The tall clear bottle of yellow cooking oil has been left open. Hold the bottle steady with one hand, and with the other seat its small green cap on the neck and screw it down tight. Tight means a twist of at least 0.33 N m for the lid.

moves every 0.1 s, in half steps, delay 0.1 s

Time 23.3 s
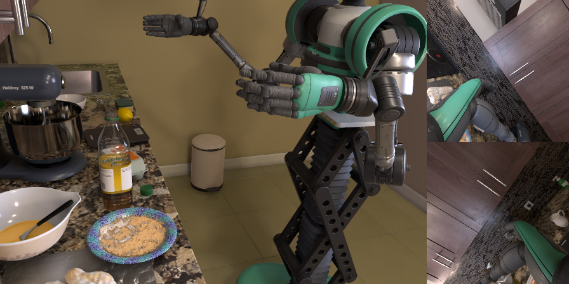C525 R464541572481490402402499519096t515488623i521606624m504606625r487607622l472604602e561603623 L525540416416491553553503585096t515512623i521394624m504394625r487393622l472396602e612607461

hold
R500504500e501500511 L500504500
R500514500e504502531 L500514500e503512499
R500528500e505510542 L500526500e505526498
R499540502e504520544 L500538500e505538498
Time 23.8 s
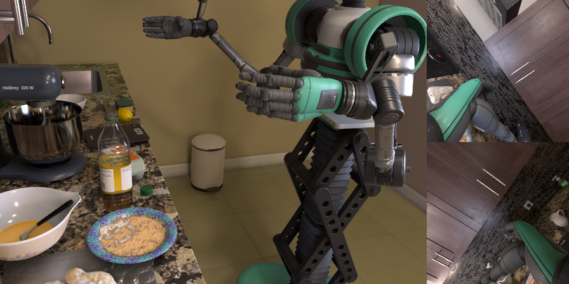C525 R464545572481491402402499519096t515488623i521606624m504606625r487607622l472604602e562603629 L525543416416491553553503585096t515512623i521394624m504394625r487393622l472396602e613609462

R500550500e505528540 L500550500e504546499
R500552500e505532534 L500552500e504548501
R500548500e504532527 L498548499e502546501
R500542500e500530523 L498544499e501544498
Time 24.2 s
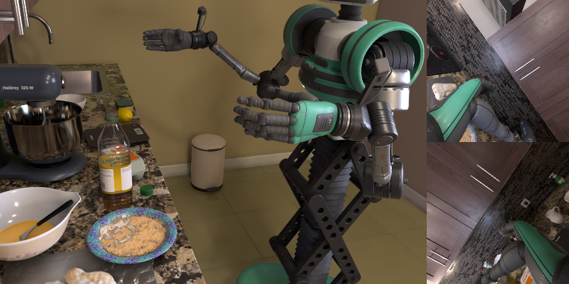C525 R463556572481490402402499519096t515488623i521606624m504606625r487607622l472604602e563610636 L524554416416491553553503585096t515512623i521394624m504394625r487393622l472396602e614619462

R500542500e499532521 L500542500e501542496
R500542500e498534518 L500540500e501544496
R500540500e497534516 L500540500e499544496
R500540500e497534516 L500540500e499544496
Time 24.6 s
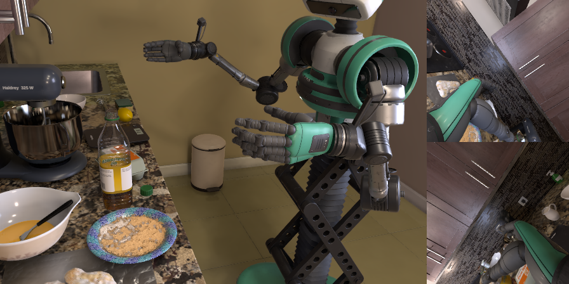C525 R463564572481490402402499519096t515488623i521606624m504606625r487607622l472604602e563615639 L524562416416491553553503585096t515512623i521394624m504394625r487393622l472396602e614626462

R500542500e497534516 L500540500e499544496
R500544500e499532516 L500542500e501544498
R500542500e498530518 L500542500e501544498
R500538500e498530518 L502540501e501544498
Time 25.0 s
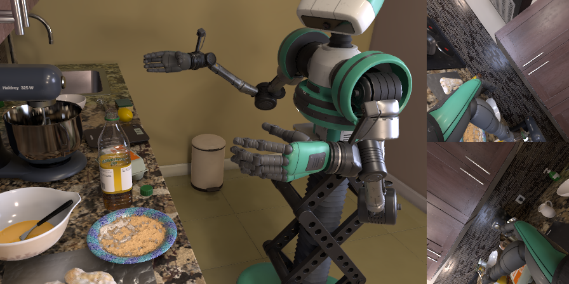C525 R463573572481491402402499519096t515488623i521606624m504606625r487607622l472604602e563623642 L524571416416491553553503585096t515512623i521394624m504394625r487393622l472396602e614636461

R502532501e495528520 L502534501e498542493
R502520501e494522519 L502522501e498534489
R502508501e495506515 L502508501e499518491
Re499496508
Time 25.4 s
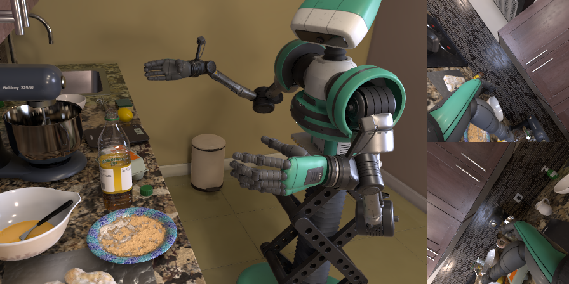C525 R463579572481491402402500519096t515488623i521606624m504606625r487607622l472604602e562628646 L524577416416491553553503585096t515512623i521394624m504394625r487393622l472396602e614644460

hold
hold
hold
R496506499504496499500 L491508514499496491500t500498501i500502501m500502500r500502500l500501501
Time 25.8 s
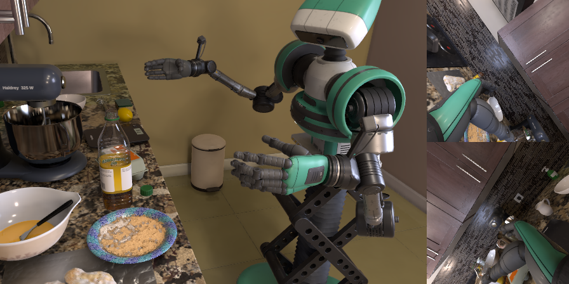C525 R464579572481490402402499519096t515488623i521606624m504606625r487607622l472604602e562628648 L525577416416491553553504585096t515512623i521394624m504394625r487393622l472396602e614645459

R492508497506494500500 L481514531498492482500t500493501i500507501m500508500r500508500l500505503
R490506499508492501500 L471520549496490473500t500489501i500511501m500512500r500512500l500508504
R491508497511492499500 L463524559496488467500t500488500i500513500m500512500r500512500l500508504
R491508497513492500500 L461526565497486465500t500488500i500511500m500512500r500512500l501508504
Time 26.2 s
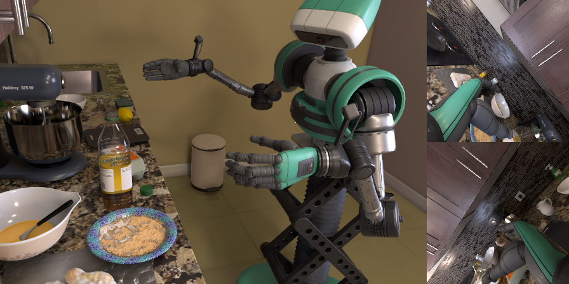C525 R462580571485495401401498515096t515488623i521606624m504606625r487607622l472604602e560625649 L520580423413504548548498588085t515503624i521404626m504403625r487403622l472402606e616644459

R491510495513490500500 L459526564495486465500t500488500i500511500m500512500r500512500l501507503
R489508494510490501500 L459526564495488465500t500488500i500511500m500512500r500512500l501510502
R489508494510490501500 L460526562495486465500t500493500i500503500m500501500r500506500l500507501
R492508493511492499500 L460526562495486465500t500499500i500501500m500501500r500501500l500501500
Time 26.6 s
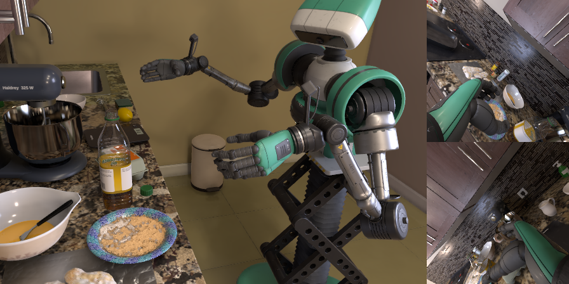C525 R461582570492503400400497508096t515488623i521606624m504606625r487607622l472604602e556623650 L511587437412528539538489592056t515489624i521418625m504418625r488417622l473413609e615640451

R492506493513492500500 L458528562495486465500t499500500i500501500m500501500r500502500l499503500
R492508493513490500500 L458528562495486465500t500491499i500507499m500505499r500502500
R492506493510490501500 L458530562496488463500t500499500i500502500m500502500r500502500l500502500
R490506492510492501500 L458532562498488463500t501495500i500503500m500502500l500501500
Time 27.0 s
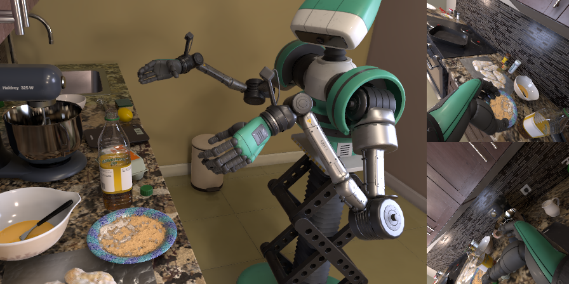C525 R459584568499512401400496500096t515488623i521606624m504606625r487607622l472604602e552620649 L503594450418551528523484596049t515484624i521421625m504419625r488419622l472417609e603631439

R490506492511492499500 L458532562497488465500t500503500i500499500
R494506494511492499500 L461528559496490469500e399464510
R496504494508492501500 L464522555495492471500t500502500i500499500e419436489
R496502492508494501500 L466522550496492473500e437390462
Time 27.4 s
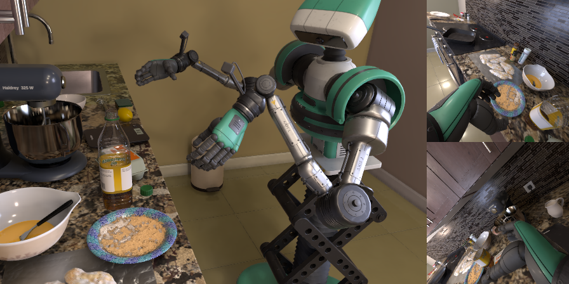C525 R458585567505519402400496494096t515488623i521606624m504606625r487607622l472604602e548619648 L494601461431569520510482598050t515486624i521421625m504420625r488420622l472417609e581622437

R496502492508494501500 L468526544496492473500e447364459
R496504492508492501500 L467530540497490472500e443370483
R494504492508492501500 L463532547498488468500e433386511
R493506489511492499500 L457536553497488465500e421402541
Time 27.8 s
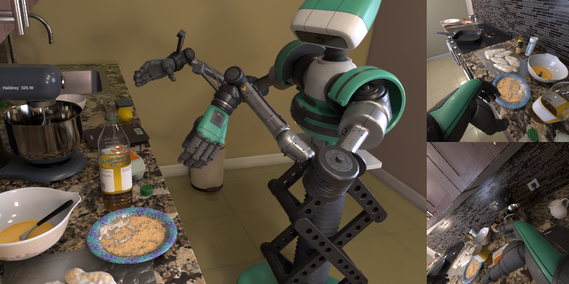C525 R457586565510525404401496488096t515488623i521606624m504606625r487607622l472604602e544617646 L487607470444582513499484599050t515486624i521420625m504420625r488420622l472417609e568597431

R492504491513492500500 L454538554495488465500e421420560
R493504489512490502500 L454540554495488465500e424438573
R493502489510490501500 L455542552497486465500e429456586
R496504488511492499500 L453546550497486465500e433472598
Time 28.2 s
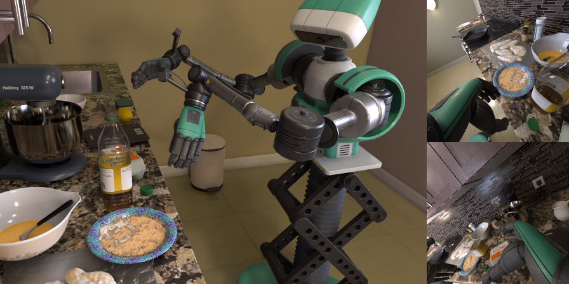C525 R456587563517533407402497481096t515488623i521606624m504606625r487607622l472604602e540615644 L479616482467594506485489598050t515486624i521420625m504420625r488420622l472417609e551580443

R496502488510492501500 L452548547497486465500e440486608
R496502488510490501500 L452552543497486465500e446498621
R496504488511490499500 L454556535498488470500e458508623
R494504487513492500500 L456560525497492478500e471522623
